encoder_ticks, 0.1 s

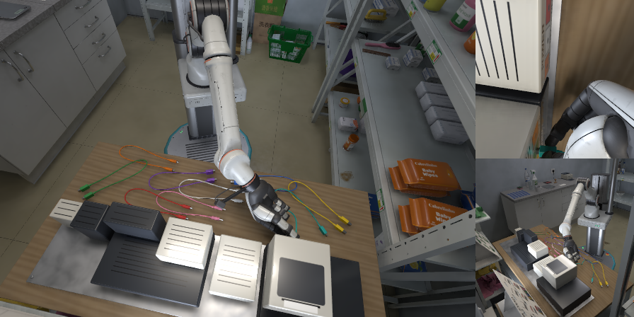R joints 1 44 88 70 37 71, 871 138 107, 81 59 -5, -11 8 -99, 0, tips 21 54 176, 25 80 179, 9 64 89, -14 61 79, -31 59 72. Torso joints 507. Base. Camera 1026 -108 810, -54 18 -82, 24 97 5
2056,2550,3046,2849,2472,2861,0,21,54,176,25,80,179,9,64,89,-14,61,79,-31,59,72,507,0,0,2048

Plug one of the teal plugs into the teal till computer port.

2059,2557,3027,2819,2481,2892,0,27,79,166,28,52,167,9,64,89,-14,62,79,-30,59,73,507,0,0,2048
